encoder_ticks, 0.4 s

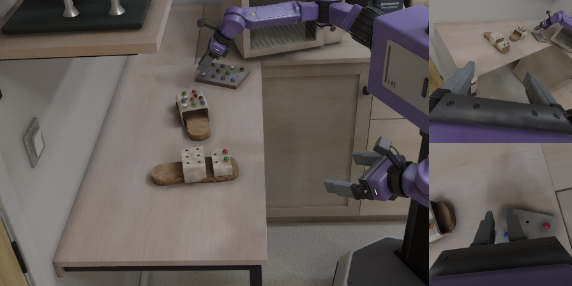R joints 127 110 57 100 43 73 8, 452 -657 67, 51 -30 -81, -52 -86 -1, 26. L joints 152 1 -30 104 113 -110 89, 517 248 255, 29 -88 -38, -93 -35 9, 94. Torso joints 761. Camera 1109 972 1024, -31 -74 -59, -90 43 -7
3488,3301,2702,3188,2538,2873,2134,26,3777,2057,1705,3230,3331,795,3063,94,761

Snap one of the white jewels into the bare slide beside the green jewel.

3490,3303,2693,3158,2543,2851,2124,26,3777,2057,1705,3230,3331,795,3063,94,761
